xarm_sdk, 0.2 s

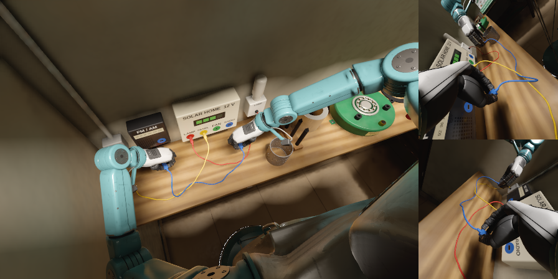R 448 35 119, 11 2 -99, 10 99 3, 12, tips 14 30 124, 22 56 125, 5 57 125. L 441 316 132, 11 1 -99, -24 97 -2, 11, tips 15 -32 124, 20 -58 125, 5 -58 125. Base. Camera 118 229 821, 48 -11 -87, -27 -96 -3
right.set_servo_cartesian([447.8, 35.2, 119.0, 178.4, 5.9, 173.9])
right.set_gripper_position(103)
right.move_thumb(14.2, 29.5, 124.3)
right.move_index(21.8, 55.7, 125.4)
right.move_middle(4.6, 56.5, 124.9)
left.set_servo_cartesian([441.3, 315.5, 131.6, -179.0, 6.0, -165.8])
left.set_gripper_position(101)
left.move_thumb(15.1, -31.8, 124.4)
left.move_index(20.1, -58.5, 125.0)
left.move_middle(5.0, -58.1, 125.1)
base.move(0.0, 0.0, 0.0)

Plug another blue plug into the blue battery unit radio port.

right.set_servo_cartesian([467.0, 39.3, 121.0, 178.4, 5.9, 178.4])
right.set_gripper_position(5)
right.move_thumb(17.2, 50.4, 117.7)
right.move_index(20.4, 43.4, 120.5)
right.move_middle(4.2, 50.5, 122.5)
left.set_servo_cartesian([464.2, 311.0, 128.7, -178.5, 5.9, -171.3])
left.set_gripper_position(0)
left.move_thumb(17.2, -52.7, 117.3)
left.move_index(20.1, -47.0, 120.4)
left.move_middle(4.5, -50.2, 122.1)
base.move(0.1, 0.0, 0.0)
